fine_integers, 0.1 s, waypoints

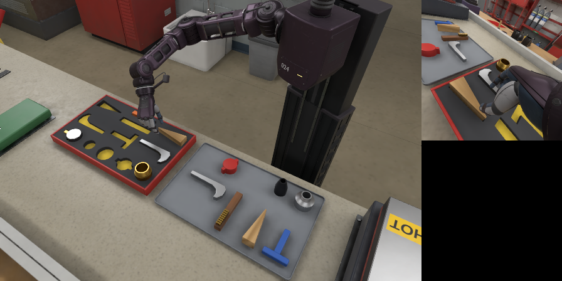R 518 -226 87, -22 24 -95, 74 68 0, 26, tips 13 13 105, 13 65 105, 6 37 62, -8 33 55, -18 33 50. Base. Camera 861 504 849, -42 -54 -73, -78 62 0
51849,-22622,8708,-11412,-25933,-1947,2552,1261,1301,10465,1272,6534,10528,567,3692,6211,-809,3345,5492,-1828,3295,4981,0,0,0

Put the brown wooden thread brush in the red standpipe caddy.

51691,-13938,8769,-8346,-28667,-866,2693,1292,1273,10499,1263,6607,10566,568,3695,6225,-816,3335,5438,-1820,3283,5046,-28,28,1
